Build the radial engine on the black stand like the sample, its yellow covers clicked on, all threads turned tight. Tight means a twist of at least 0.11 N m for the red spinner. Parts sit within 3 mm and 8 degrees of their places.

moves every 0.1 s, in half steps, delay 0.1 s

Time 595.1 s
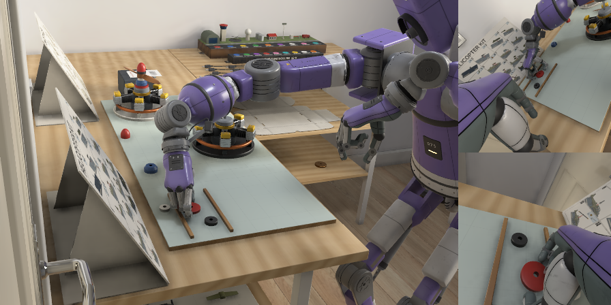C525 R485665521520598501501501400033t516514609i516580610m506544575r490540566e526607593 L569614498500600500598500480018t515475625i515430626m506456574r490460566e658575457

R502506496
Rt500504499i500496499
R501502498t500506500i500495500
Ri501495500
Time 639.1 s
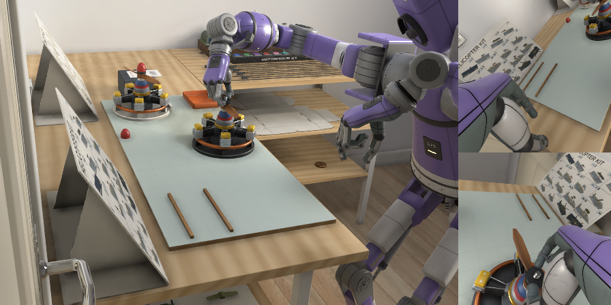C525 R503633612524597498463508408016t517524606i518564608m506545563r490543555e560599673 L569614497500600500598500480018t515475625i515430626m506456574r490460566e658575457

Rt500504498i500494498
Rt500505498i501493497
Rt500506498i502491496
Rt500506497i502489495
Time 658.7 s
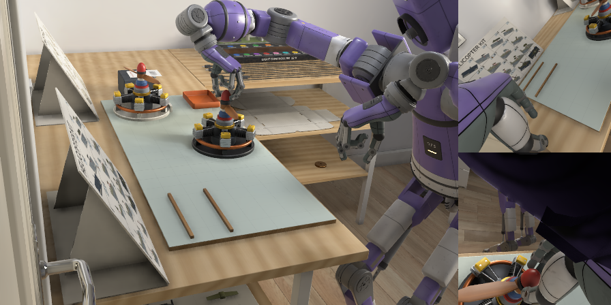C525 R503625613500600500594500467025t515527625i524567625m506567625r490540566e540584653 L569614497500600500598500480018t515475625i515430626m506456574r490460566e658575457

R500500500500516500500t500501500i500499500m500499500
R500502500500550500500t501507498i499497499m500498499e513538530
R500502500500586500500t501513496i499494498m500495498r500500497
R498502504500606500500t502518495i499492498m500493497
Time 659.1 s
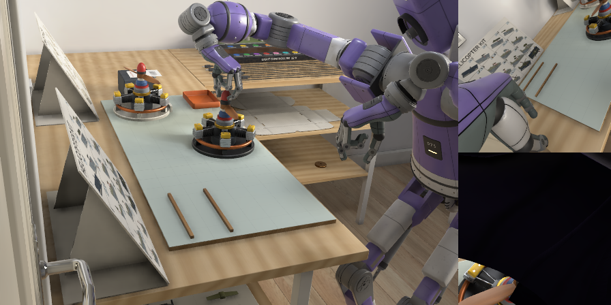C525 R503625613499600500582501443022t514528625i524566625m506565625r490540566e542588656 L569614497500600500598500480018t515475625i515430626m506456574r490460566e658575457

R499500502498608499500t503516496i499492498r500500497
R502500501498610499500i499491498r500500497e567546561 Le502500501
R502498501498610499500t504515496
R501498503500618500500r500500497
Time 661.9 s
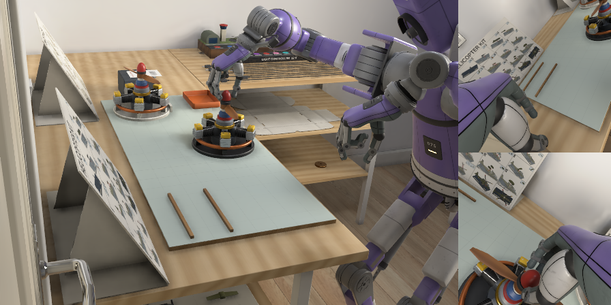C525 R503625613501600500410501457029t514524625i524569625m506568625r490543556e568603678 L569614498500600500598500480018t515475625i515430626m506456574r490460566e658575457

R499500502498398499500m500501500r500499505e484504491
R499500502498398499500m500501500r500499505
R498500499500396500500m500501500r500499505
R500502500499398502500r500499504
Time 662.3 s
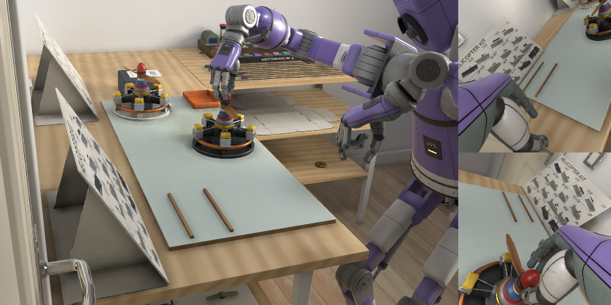C525 R503625613501600500464500407030t514524625i524569625m506569625r490541562e566604676 L569614498500600500598500480018t515475625i515430626m506456574r490460566e658575457

R500500500499398502500
R500500500500396500500
R501502498502396501500
R501502498502404501500
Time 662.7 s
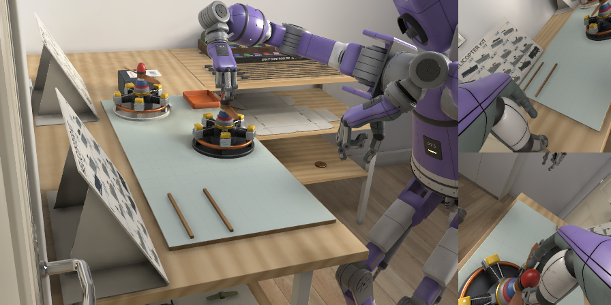C525 R503625613501600499537499407030t514524625i524569625m506569625r490541565e553598668 L569614498500600500598500480018t515475625i515430626m506456574r490460566e658575457

R500500500502428501500
R500500500502454501500
R500500500502468501500
R500500500502472501500
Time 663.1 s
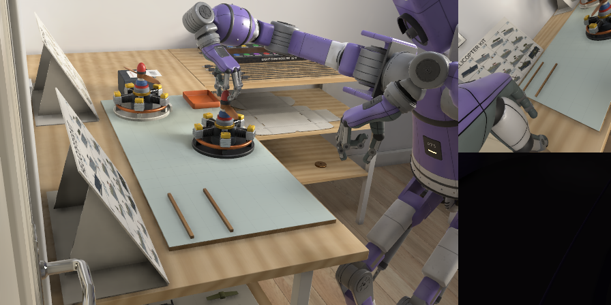C525 R503625613500600500576500435030t514524625i524569625m506569625r490541565e544595659 L569614497500600500598500480018t515475625i515430626m506456574r490460566e658575457

R500500500500470500500e487480482 Le500500500
R500500500500470500500e491466484 Le500500500
R500498500500476500500e494462485
R499500502502486501500
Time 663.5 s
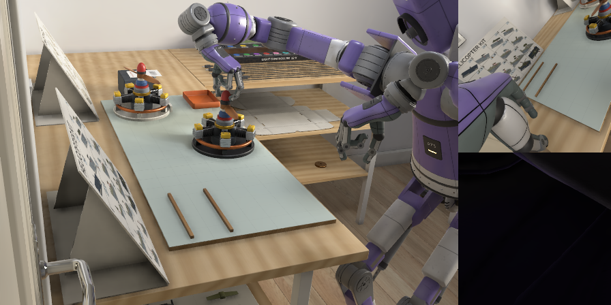C525 R503625613500600500588500453030t514524625i524569625m506569625r490541565e541591656 L569614497500600500598500480018t515475625i515430626m506456574r490460566e658575457

hold
hold
hold
R500500500501504498500t501506499i500496500m500497500
R500500500501506498500t501507499i500495500m500496500
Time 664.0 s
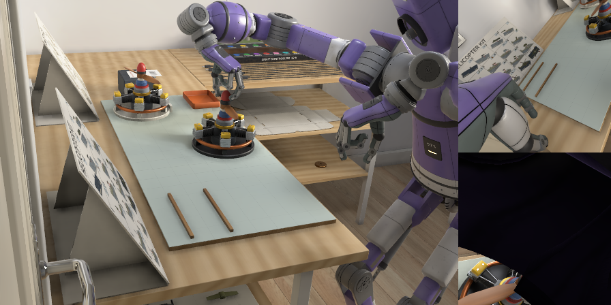C525 R503625613500600500590500456030t514524625i524569625m506569625r490541565e541588655 L569614497500600500598500480018t515475625i515430626m506456574r490460566e658575457

R500500500500508500500i500495500m500496500
R501502498500516500500t500499500m500495500
R501502498500548500500t500505499i499497499m500498499e519530531
R500502500500582500500t501512497i499495498m500496498r500500498
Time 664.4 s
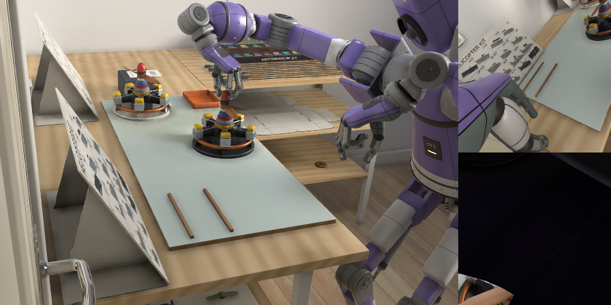C525 R503625613500600501587500450023t515527624i524565626m506566625r490541565e542589656 L569614497500600500598500480018t515475625i515430626m506456574r490460566e658575457

R501502503500602500500t502518495i498493498m500496498r500500497
R500500500499604502500e562540561 Le502500501
R500500500497604501500t504516496i498492498m500494498r500500497
R500500500500608500500i499492498r500500497
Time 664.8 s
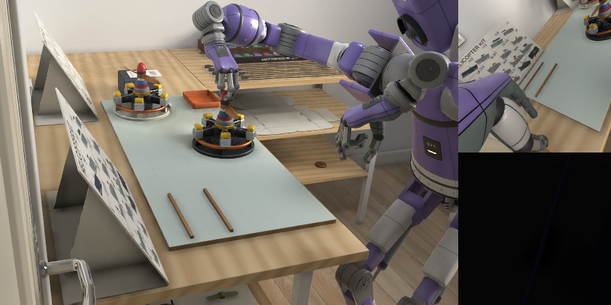C525 R503625613500600501537501407021t514529624i524564625m506565625r490541563e551598667 L569614498500600500598500480018t515475625i515430626m506456574r490460566e658575457

R500500500498608499500
R501500498498606499500r500500497e560526535
R501500498497604501500
R501500498500604500500e533510515
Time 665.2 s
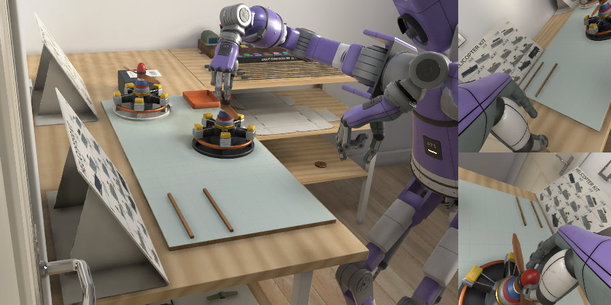C525 R503625613501600500461501408021t515529624i524565625m506565625r490541560e565603676 L569614498500600500598500480018t515475625i515430626m506456574r490460566e658575457

R499500497500604500500r500501498
R498500499498604499500e495492497
R498500499498604499500
R498500499500608500500r499501499
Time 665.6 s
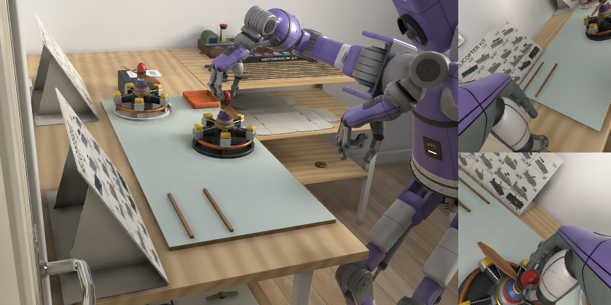C525 R503625613500600500408500460021t514529624i524564626m506564625r490542557e569604678 L569614498500600500598500480018t515475625i515430626m506456574r490460566e658575457

R498500499500608500500
R498500499500598500500
R497500501503564499500
R497500501503524499500
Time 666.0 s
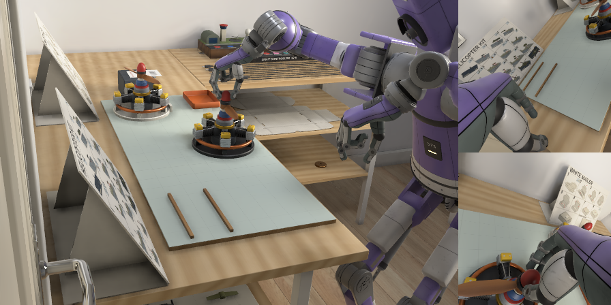C525 R503625613499600499406500534021t514529624i524564625m506564625r489543556e557598671 L569614497500600500598500480018t515475625i515430626m506456574r490460566e658575457

hold
hold
R500500500500500500500
hold
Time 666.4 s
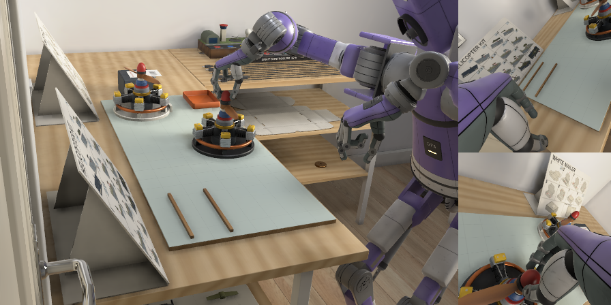C525 R503625613499600499410499544021t514528624i524564625m506564625r489543556e555598670 L569614498500600500598500480018t515475625i515430626m506456574r490460566e658575457

hold
hold
R500500500500500500500
Rt505516495m499495498r500501499
hold
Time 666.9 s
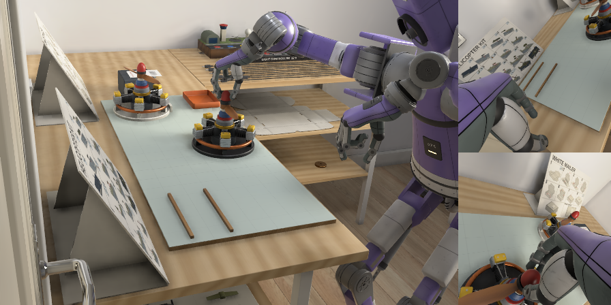C525 R503625613498600499410499544021t514529624i524564626m506564625r489543556e555598670 L569614497500600500598500480018t515475625i515430626m506456574r490460566e658575457

hold
R497500501501496498500t503511497i499494498m500497499
R496500500502492496500t500503500i500498500m500499500
R496500500501484498500t499499500i500501500m500501500
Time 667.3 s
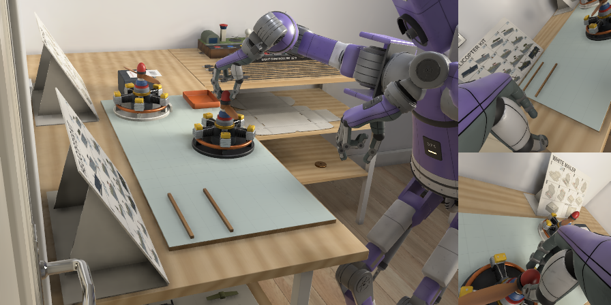C525 R503625613499600499409499542021t515529624i524564626m505564625r489543555e555598670 L569614497500600500598500480018t515475625i515430626m506456574r490460566e658575457

R498500499500472500500t499499500i500502500m500502500
R500502500500442500500t500499500i500503500m500503500
R500502500500414500500t500499500i500503500m500503500
R501500503500400500500t500498500i500503500e562518536
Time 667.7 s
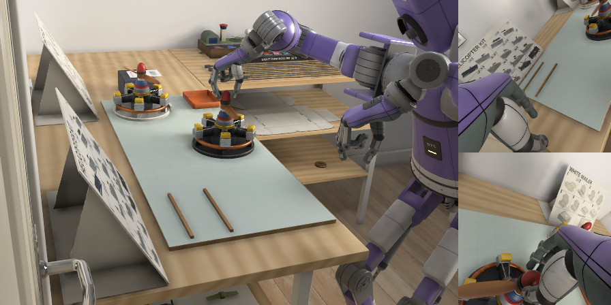C525 R503625613500600500402500520025t515526625i524566626m505566625r489543555e560599673 L569614497500600500598500480018t515475625i515430626m506456574r490460566e658575457

R501498503500396500500t500498499
R500500500498396499500i500502500r500498503e529516514
R498500499497398501500m501501500r501497506
R498500499497400501500t500500501r501498507e484506491
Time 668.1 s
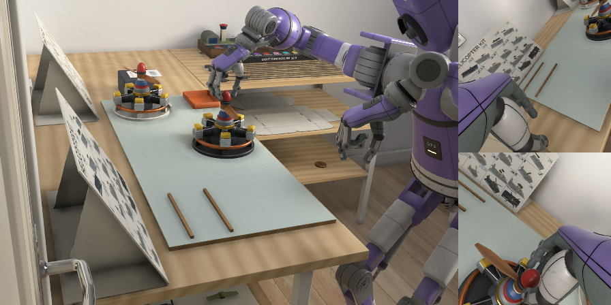C525 R503625613501600501415501448030t515524624i524569626m505568625r489543556e570602678 L569614497500600500598500480018t515475625i515430626m506456574r490460566e658575457

R500500500499398502500t500501501i499500500r501499506
R500500500500398500500r500500505
R500500500500398500500
R500500500500398500500
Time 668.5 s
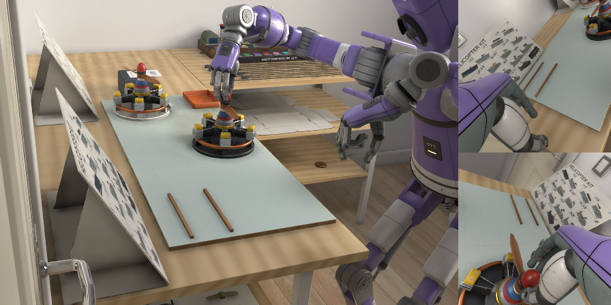C525 R503625613501600500472500404030t515524625i524570626m506569625r490541564e564601675 L569614497500600500598500480018t515475625i515430626m506456574r490460566e658575457

R500500500500398500500
R500500500502398501500
R500500500502404501500
R501500498500430500500
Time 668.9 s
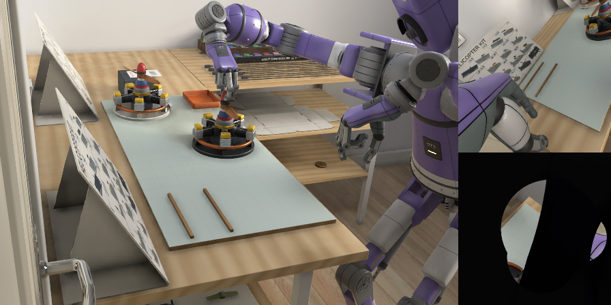C525 R503625613501600500546500411030t515525625i523570626m506569625r490541565e550597665 L569614497500600500598500480018t515475625i515430626m506456574r490460566e658575457

R500502500500456500500
R500502500502472501500
R500500500502476501500e488490484
R500500500502476501500
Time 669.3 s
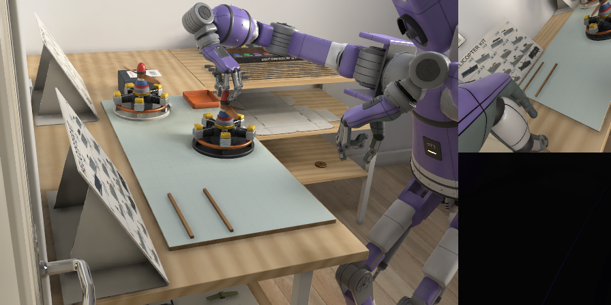C525 R503625613501600500576499435030t515525625i523570626m506569625r490541565e543595658 L569614498500600500598500480018t515475625i515430626m506456574r490460566e658575457

R500500500502474501500e492480486 Le502498501
R500502500500476500500e493470487 Le500504500
R499498502500476500500e496462486
R499498502500484500500
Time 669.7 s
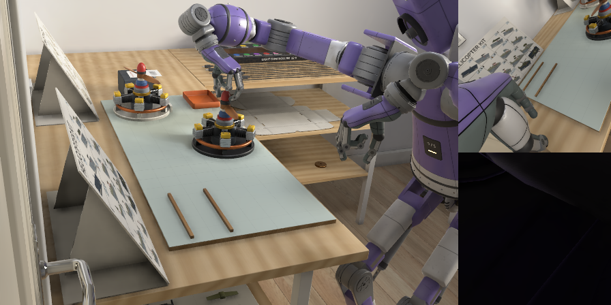C525 R503625613500600500586500450030t515525625i523570626m506569625r490541565e541591656 L569614497500600500598500480018t515475625i515430626m506456574r490460566e658575457

hold
hold
hold
R500502500502502501500t500503500i500498500m500499501
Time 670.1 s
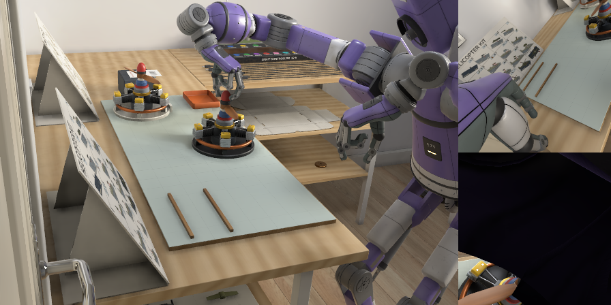C525 R503625613500600500590500456030t515525625i523570626m506569625r490541565e541588655 L569614497500600500598500480018t515475625i515430626m506456574r490460566e658575457

R500502500500506500500t500506500i500494500m500496501
R500500500500508500500t500506500m500495500
R500500500500516500500t500501500i500494500m500494500
R501500498500548500500t500504499i500498499m500498499
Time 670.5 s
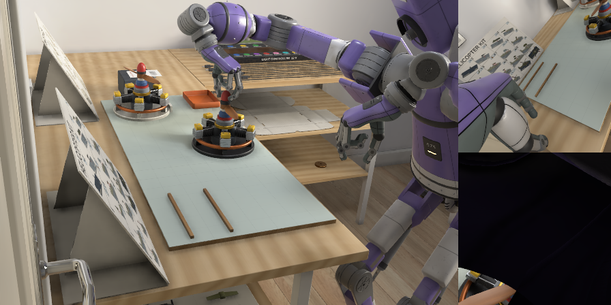C525 R503625613500600500588500452023t515528625i524566626m506566626r490541565e541589655 L569614497500600500598500480018t515475625i515430626m506456574r490460566e658575457

R501502498500584500500t501510497i499496498m500496498r500500499
R499502502500602500500t502517495i499494498m499494497r500500497
R499498502498606499500t503519494i499492498m499493497e560546560 Le502500501
R500498500498606499500t503517495r500500497
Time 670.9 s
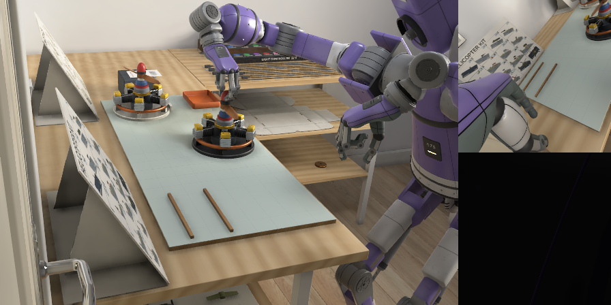C525 R503625613500600501546500411021t514529624i524565625m506565625r490541564e548596664 L569614498500600500598500480018t515475625i515430626m506456574r490460566e658575457

R500498500500612500500r500500497
R501498498499606502500
R501498498497604501500r500500497
R501498498498604499500e545518522
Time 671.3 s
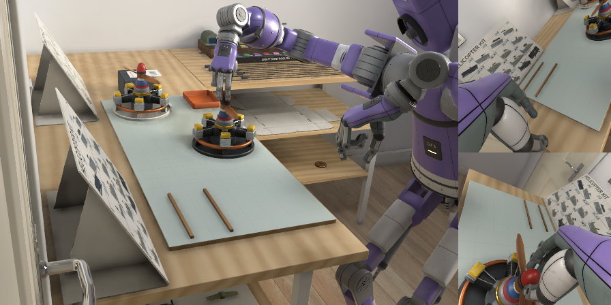C525 R503625613500600501470501405020t514529624i524565625m506564625r490541560e562603674 L569614498500600500598500480018t515475625i515430626m506456574r490460566e658575457

R501498498498606499500t503517495r500501497
R498500499498606499500
R498500499500604500500e494490499
R498500499500604500500r500501499
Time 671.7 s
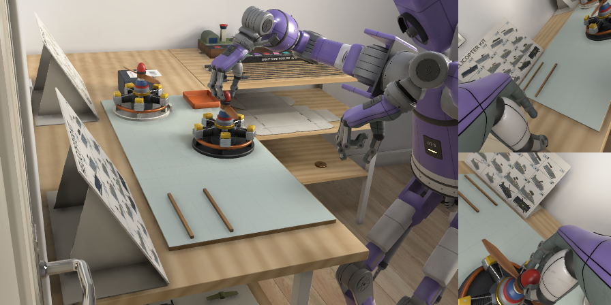C525 R503625613501600500413500451020t514529624i524565625m506564625r490542557e570605678 L569614498500600500598500480018t515475625i515430626m506456574r490460566e658575457

R498500499500608500500
R498500499500608500500
R498498499500600500500
R497498501500562500500
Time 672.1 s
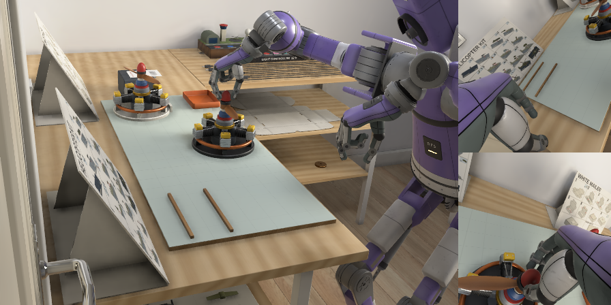C525 R503625613499600499403500525020t514529624i524564625m506564625r490543556e561600674 L569614497500600500598500480018t515475625i515430626m506456574r490460566e658575457

R497498501503526499500
Rt505517495m500494498r500501499
hold
Rt504513496i499494498m500496498
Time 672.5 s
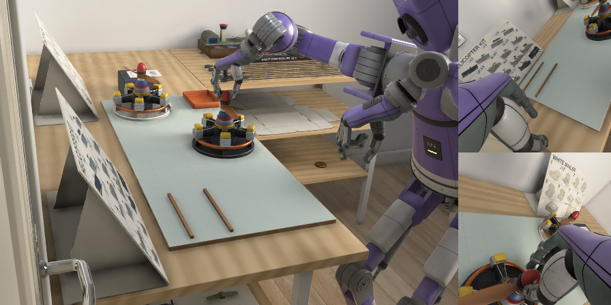C525 R503625613499600500410499544020t514529624i524564625m506564625r490543556e555598669 L569614497500600500598500480018t515475625i515430626m506456574r490460566e658575457

R497500501501496498500t501505499i500498499m500499499r500499500
R497500501501492498500t499500500i500501500m500501500r500499501
R497498501501484498500t499499500i500502500m500502500
R500500500501470498500t500499499i500502500m500503500e518512517
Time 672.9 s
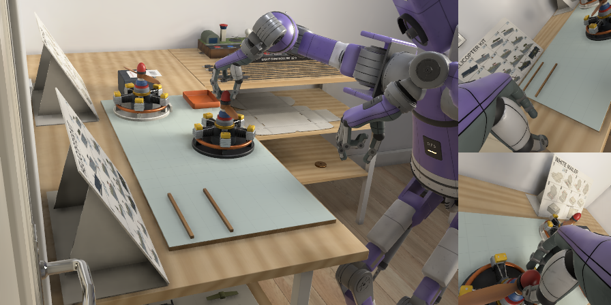C525 R503625613499600500408499540023t514526625i524565625m506565625r490543556e555598670 L569614497500600500598500480018t515475625i515430626m506456574r490460566e658575457

R500502500499442497500t500499499i500503500m500503500
R502500501499414497500t500498499i500504500m500503500e560528535
R501500503500402500500t500498500i500503500
R500500500499398502500r500499502e548526524
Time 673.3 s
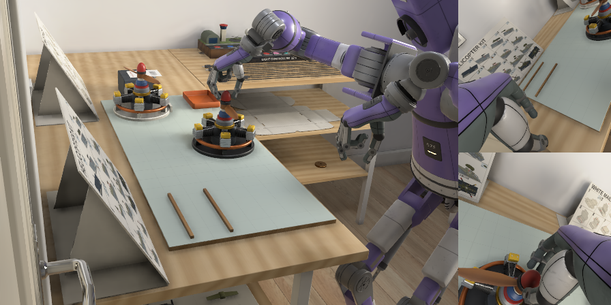C525 R503625613500600500400500493029t514524624i524568625m506568625r490543556e563602675 L569614497500600500598500480018t515475625i515430626m506456574r490460566e658575457

R499500502498396499500r500499505
R499500502498396499500t501500500r500499505e503514499
R499502502500398500500t501501500r500499506
R498500499499398502500r500499505
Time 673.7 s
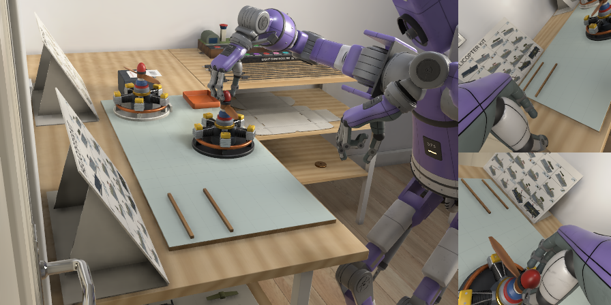C525 R503625613501600500432500427031t514523624i524569625m506569625r490541561e569605678 L569614497500600500598500480018t515475625i515430626m506456574r490460566e658575457

R500502500500398500500m501501500
R500500500500396500500
R500500500500398500500
R500500500500398500500
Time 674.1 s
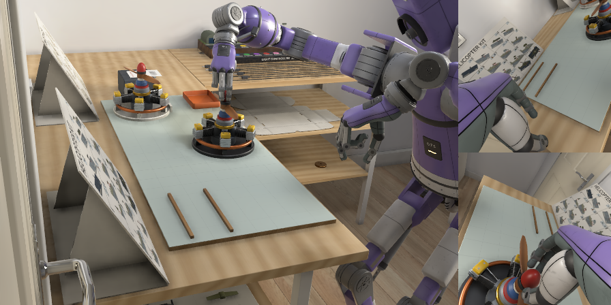C525 R503625613501600500500500400030t514524624i524569625m507570625r490540566e560602673 L569614497500600500598500480018t515475625i515430626m506456574r490460566e658575457

R500500500502398501500
R501500498502404501500
R501500498500424500500
R500502500500450500500
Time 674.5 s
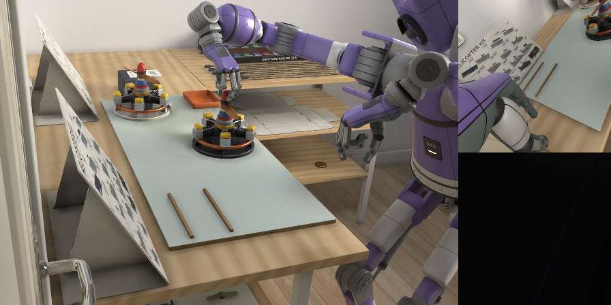C525 R503625613501600500565499424030t514524624i524569625m507570625r490540566e547596663 L569614497500600500598500480018t515475625i515430626m506456574r490460566e658575457

R499500502502464501500
R500500500502466501500e484486480 Le500502500
R499500497502468501500e487474482 Le500500500
R500500500500470500500e492464482
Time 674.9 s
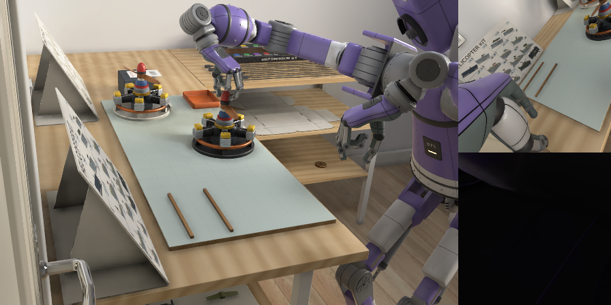C525 R503625613500600500584500445030t514524624i524569625m507570625r490540566e542594657 L569614497500600500598500480018t515475625i515430626m506456574r490460566e658575457

R501500503500478500500
hold
hold
hold
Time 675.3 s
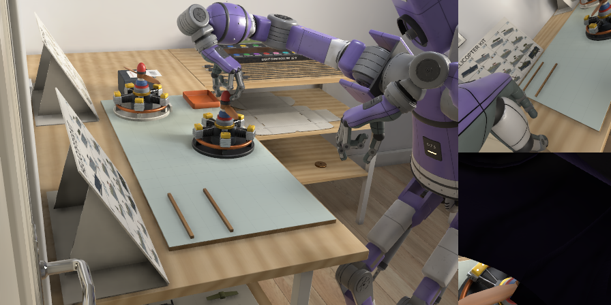C525 R503625613500600500590500456030t514524624i524569625m507570625r490540566e541589655 L569614497500600500598500480018t515475625i515430626m506456574r490460566e658575457

R500500500500504500500t501501500i500499500m500499500
R500500500500506500500t501504500i500495500m500496500
R500500500500508500500
R500500500500516500500t500504500i500495500m500496500
R501500498500548500500t500499500i500495500m500496500
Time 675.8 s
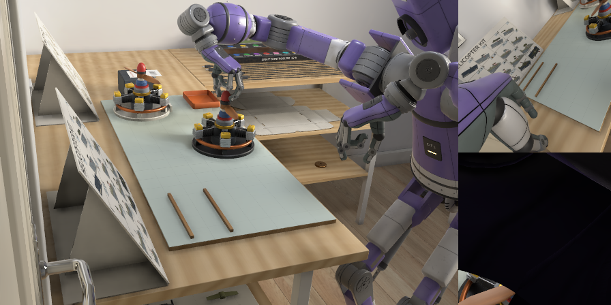C525 R503625613500600500588500453025t515527624i524566625m507567625r490540566e541589655 L569614497500600500598500480018t515475625i515430626m506456574r490460566e658575457

R501502498500584500500t500499500i499500500m499500500
R500500500500600500500t501507498i499498499m500498499
R499500502500604500500t502514496i499496498m500497498r500500497e560542558 Le502500501
R497500501500606500500t502516496i499492498m500493498
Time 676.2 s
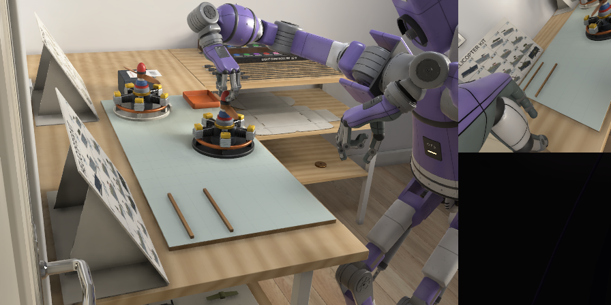C525 R503625613500600501554500416024t515526624i524564625m506566625r490540566e548596664 L569614498500600500598500480018t515475625i515430626m506456574r490460566e658575457

R499500502500608500500r500500497
R500498500497606501500t501513497r500500497
R500500500497604501500
R500500500498606499500r500500497e547520523
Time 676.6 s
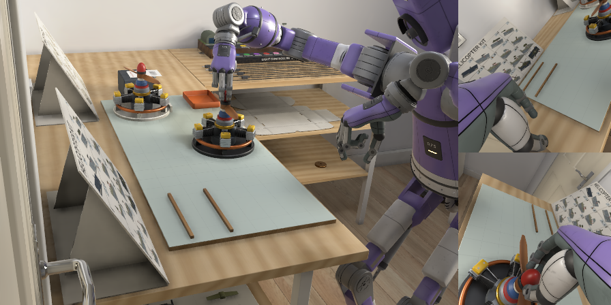C525 R503625613500600501480501402021t515529624i524564625m506565625r490540562e562603674 L569614497500600500598500480018t515475625i515430626m506456574r490460566e658575457

R500500500498604499500r500501497
R498500499498604499500
R500500500500604500500e493490496
R498500499500606500500t502514496r500501498
